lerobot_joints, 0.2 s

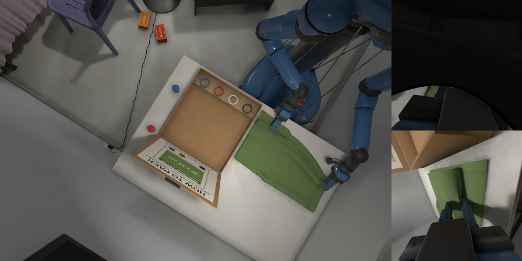R joints -46 -29 120 -51 -68 162, 377 -141 31, 78 -23 -58, -56 16 -81, 26. L joints 4 -3 100 22 -46 62, 589 187 32, 78 -23 -58, 56 -16 81, 26. Torso joints 642. Base. Camera 566 -492 1445, -5 -1 -100, -27 96 0
{"right_j1.pos": -45.7, "right_j2.pos": -28.9, "right_j3.pos": 120.2, "right_j4.pos": -50.6, "right_j5.pos": -68.3, "right_j6.pos": 161.6, "right_grip.pos": 27, "left_j1.pos": 3.7, "left_j2.pos": -3.4, "left_j3.pos": 100.2, "left_j4.pos": 22.5, "left_j5.pos": -46.4, "left_j6.pos": 62.5, "left_grip.pos": 28, "t1.pos": 641.6, "forward.pos": 0.0, "left.pos": 0.0, "turn_left.pos": 0.0}

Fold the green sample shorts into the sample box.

{"right_j1.pos": -46.3, "right_j2.pos": -29.2, "right_j3.pos": 120.9, "right_j4.pos": -50.6, "right_j5.pos": -68.9, "right_j6.pos": 161.7, "right_grip.pos": 32, "left_j1.pos": 3.8, "left_j2.pos": -3.6, "left_j3.pos": 100.9, "left_j4.pos": 22.4, "left_j5.pos": -46.9, "left_j6.pos": 62.6, "left_grip.pos": 32, "t1.pos": 641.6, "forward.pos": 0.1, "left.pos": 0.0, "turn_left.pos": 0.0}
